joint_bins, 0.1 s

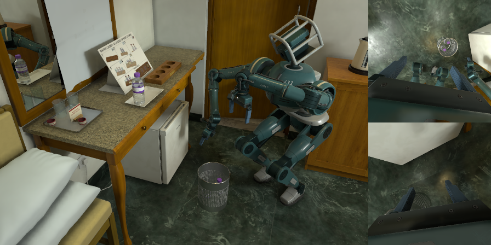R joints 61 59 -119 101 -147 54 -41, 353 -376 348, 21 -27 -94, -89 -46 -7, 76. L joints 115 23 -95 84 112 -98 61, 474 81 821, 0 0 -100, 0 -100 0, 110. Torso joints 85. Base. Camera 1378 1048 1580, -44 -73 -53, -85 52 0

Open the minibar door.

134 132 138 128 145 135 139 255 128 128 128 128 128 128 128 255 128 128 128 128
